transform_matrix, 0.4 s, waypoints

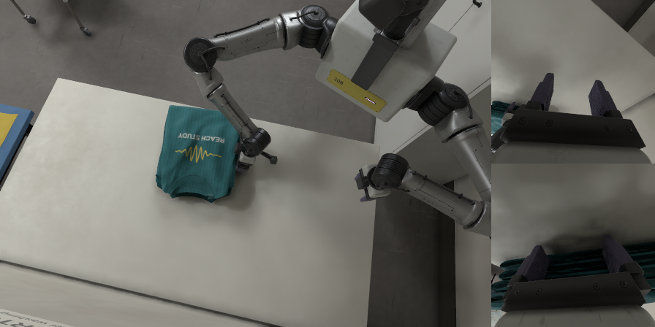R 433 -208 21, 13 -24 -96, 87 49 0, 92. L 333 205 200, 0 0 -100, 71 70 0, 60. Base. Camera 787 30 1138, -29 -18 -94, -60 80 3
right matrix: -0.473 0.871 0.134 0.433 0.836 0.492 -0.242 -0.208 -0.277 -0.003 -0.961 0.021; gripper: 0.092
left matrix: -0.703 0.712 0.001 0.333 0.712 0.703 0.001 0.205 0.000 0.002 -1.000 0.200; gripper: 0.060
base: 0.000 0.000 0.000

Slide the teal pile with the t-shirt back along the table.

right matrix: -0.473 0.871 0.135 0.450 0.836 0.492 -0.242 -0.239 -0.277 -0.001 -0.961 0.021
left matrix: -0.702 0.712 0.001 0.333 0.712 0.702 0.001 0.204 0.000 0.002 -1.000 0.200
